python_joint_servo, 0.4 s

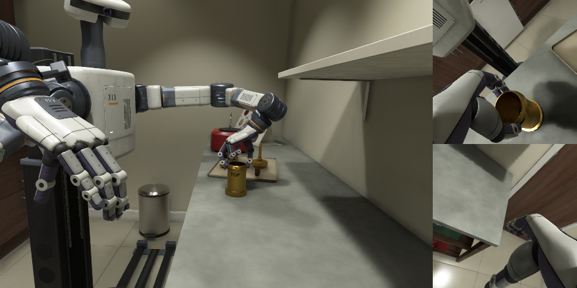R joints -15 58 60 129 77 -105 11, 341 -470 1000, 0 0 -100, 100 0 0, 96, tips 15 -12 123, 21 106 124, 4 106 125, -13 107 122, -28 104 102. L joints 95 27 -99 81 126 -105 -122, 481 124 906, 0 -1 -100, 100 3 0, 56, tips 18 -10 124, 24 -81 125, 6 -81 124, -10 -42 56, -22 -41 51. Torso joints 607. Base. Camera 582 -774 1147, -19 96 -19, 98 20 3
right.servo_j([-0.254, 1.021, 1.045, 2.250, 1.349, -1.830, 0.191])
right.gripper.move(0.096)
right.move_thumb(0.015, -0.012, 0.123)
right.move_index(0.021, 0.106, 0.124)
right.move_middle(0.004, 0.106, 0.125)
right.move_ring(-0.013, 0.107, 0.122)
right.move_little(-0.028, 0.104, 0.102)
left.servo_j([1.653, 0.466, -1.721, 1.411, 2.204, -1.826, -2.137])
left.gripper.move(0.056)
left.move_thumb(0.018, -0.010, 0.124)
left.move_index(0.024, -0.081, 0.125)
left.move_middle(0.006, -0.081, 0.124)
left.move_ring(-0.010, -0.042, 0.056)
left.move_little(-0.022, -0.041, 0.051)
torso.move(0.607)
base.move(0.000, 0.000, 0.000)

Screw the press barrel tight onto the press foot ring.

right.servo_j([-0.252, 1.031, 1.034, 2.249, 1.349, -1.824, 0.201])
left.servo_j([1.736, 0.349, -1.882, 1.440, 2.094, -1.901, -2.593])
left.gripper.move(0.041)
left.move_thumb(0.017, -0.041, 0.118)
left.move_index(0.022, -0.067, 0.123)
left.move_middle(0.006, -0.068, 0.122)
left.move_ring(-0.011, -0.043, 0.055)
left.move_little(-0.021, -0.041, 0.052)
